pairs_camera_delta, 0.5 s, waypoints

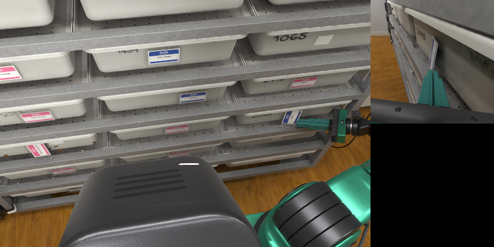R 455 -2 1292, -90 -7 44, 33 -76 56, 1. Camera 1054, 3 -58 -81

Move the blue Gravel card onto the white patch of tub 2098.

position x=-3 y=-12 z=+12 rotation rx=-0.2 ry=+0.4 rz=+0.3 grip=-1
